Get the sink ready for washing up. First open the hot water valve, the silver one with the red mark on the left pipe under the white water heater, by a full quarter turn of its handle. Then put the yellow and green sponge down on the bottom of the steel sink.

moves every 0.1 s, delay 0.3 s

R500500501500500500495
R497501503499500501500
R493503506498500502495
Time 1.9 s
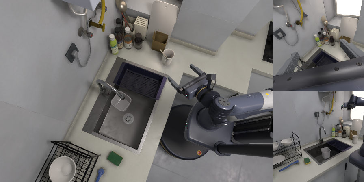C573 R551676328451538578585503552110e661660301

R486507511497500504500
R478510517495500506494
R470513524493499508500
R463516529491498511495
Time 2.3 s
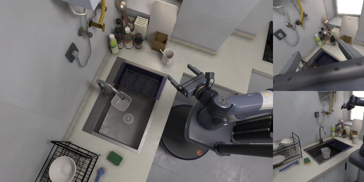C573 R549676329450539577585506552100e661660299

R459518531490497513500
R458518531490497513495
R457517531490496514500
R457516530490495515495
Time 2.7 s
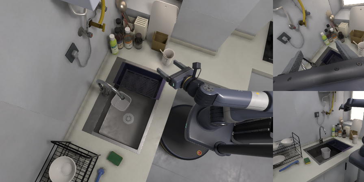C573 R535682340443540572582523552089e653656290

R457516530490495515500
R457515530490495515495
R457514529490494515500
R457513529490494516494
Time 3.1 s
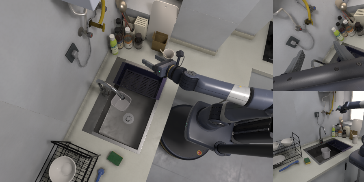C573 R516690352431538562572547551079e636652287

R457512528491495516500
R457510527491495516495
R457508526491495517500
R458507525492495517497
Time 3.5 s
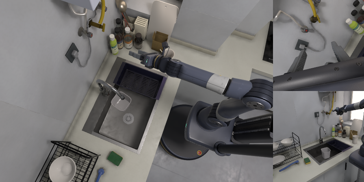C573 R496696364419530551555569547068e616651295

R461505523493495516500
R465503519495496515500
R472501515496497512500
R477500510497497510500
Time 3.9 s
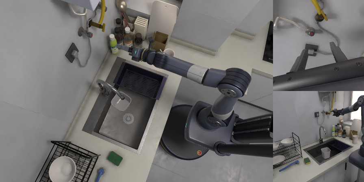C573 R480699374411518543536583541060e597656308

R485498506498498507500
R491499504499499505500
R496498501500499503500
R499499500
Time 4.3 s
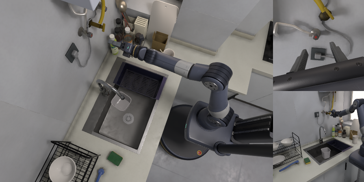C573 R465700381407503537517592536060e585663317

hold
hold
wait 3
R502498499
hold
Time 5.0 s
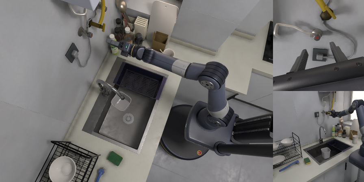C573 R463700381407500536514592536060e582665319

hold
R501500500
R501500500500500500497
R499499501500500500497
R494498503
R486498505
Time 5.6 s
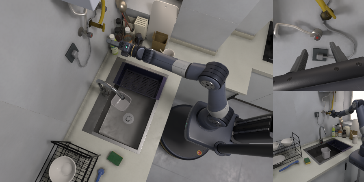C573 R464700381407500536514592536060e582665319

R478498508500500500497
R471497512
R467497514
R467498513
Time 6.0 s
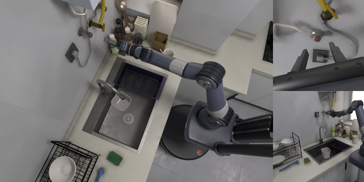C573 R459699383407500536514592536054e580667320

R471498512500500501496
R477498510
R482499508500500500500
R488499505
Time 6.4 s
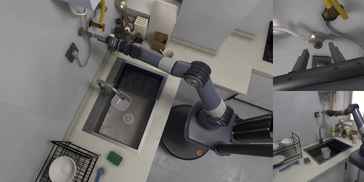C573 R444698388407500536514592536050e570675325

R492499504
R496498502
R500499501500500500497
R502499500500500500497
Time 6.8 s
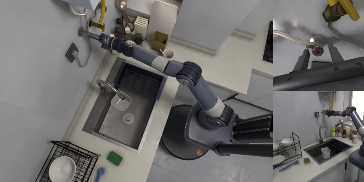C573 R437698391407500536514592536050e563683328

R502499500500500500473
hold
hold
hold
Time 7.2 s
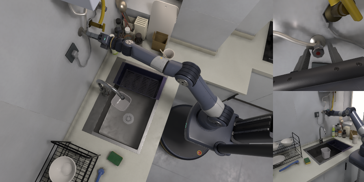C573 R436698392407500536514592536042e562685329

R501500500
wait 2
R501500500505500498500
R501500500512500495500
R501500500520500492500
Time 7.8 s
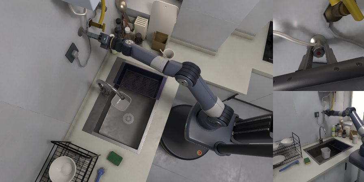C573 R436698391407500536514592536031e562685329

R501500500527500489500
R501500500533500486500
R501501500536499485500
R501501500537499485500
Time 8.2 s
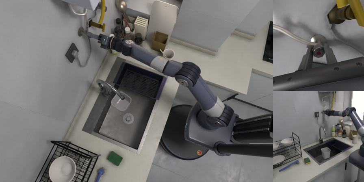C573 R436698391407500536519584550031e562685329

R501501500538500485500
R501501500538499485500
R501501500537499484500
R501501501535499485500
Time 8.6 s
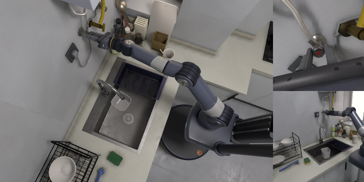C573 R436698391407500536531550581031e562685329

R502501501531499487500
R502501501525499490500
R502501501519499492500
R502501501514499494500
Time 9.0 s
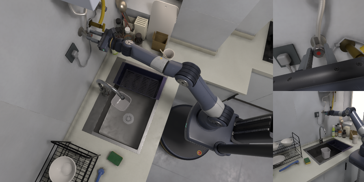C573 R436698391407500536536487592031e562685328

R502501501509500496500
R502500501505500498500
hold
hold
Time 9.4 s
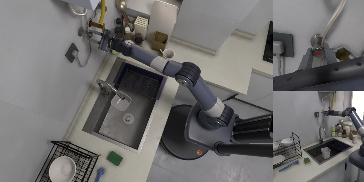C573 R436698391407500536533459585031e562685329

R502500501502501499515
hold
hold
hold
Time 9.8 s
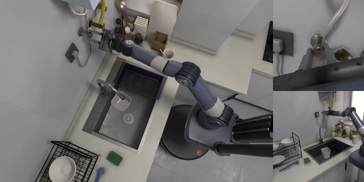C573 R436698391407500535532454583031e562685329

R502498499500500500503
R506499497499499499500
R513499494499499498504
R523499490498500497500
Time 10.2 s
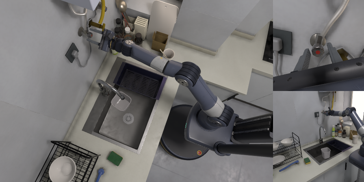C573 R436698392407500536532452582046e562684329

R531500483497500496504
R537501474496500495500
R539503467495500493503
R536505459494501493500
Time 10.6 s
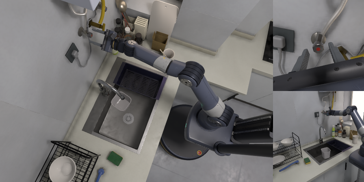C573 R441698389407504536530453583053e567679326

R531507454493502493504
R525508450492502493500
R520509448492502493504
R514511447493501494500
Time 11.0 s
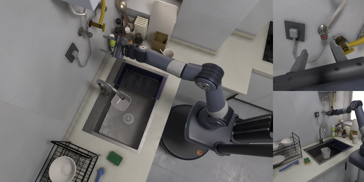C573 R457700376408514536527456586060e580665317

R510513446493501494503
R508515445492502494500
R506516446492503494504
R504516447493502494500
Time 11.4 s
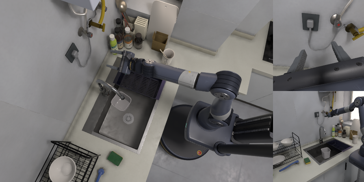C573 R466703355411527536525463590068e591658305

R503517447493502493504
R503518448493502493500
R502519448493502494503
R502520449493502494500
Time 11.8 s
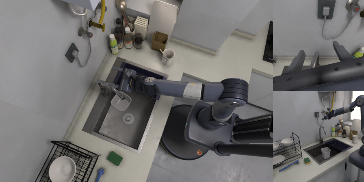C573 R469710332415539535525471592075e595656297

R501521449493502494504
R501521450494503494500
R501522450494503494503
R500524451494503495500
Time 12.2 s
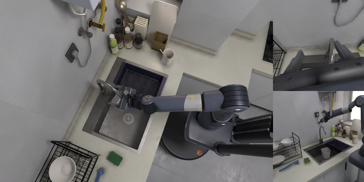C573 R470718309420550533526478594082e594656292

R500524452494503495503
R501526452494503495500
R501526454494503495500
R501529454494504495500
